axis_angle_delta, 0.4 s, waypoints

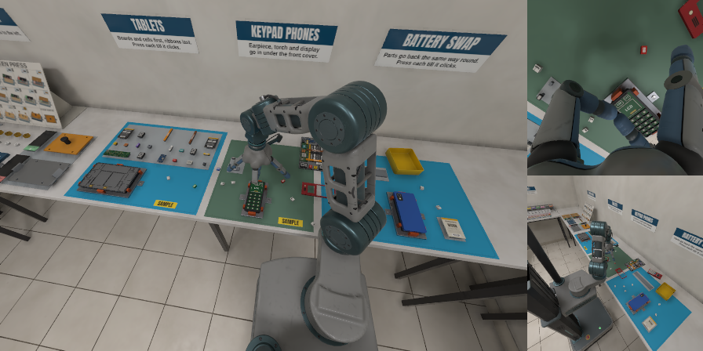R 474 241 70, 1 0 -100, -100 4 -1, 1, tips 0 -9 128, 115 0 146, 0 11 128, -115 0 146. Base. Camera 13 171 693, 59 6 -81, 11 -99 0

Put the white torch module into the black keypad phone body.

position: -1.8 -1.3 -3.9; rotation: -0.48 0.88 0.03 0.4; gripper: 0.0; thumb: 0.0 0.1 -0.1; index: 0.1 0.0 0.0; middle: 0.0 -0.1 -0.1; ring: 0.0 0.0 0.0
base: 0.0 0.0 0.0
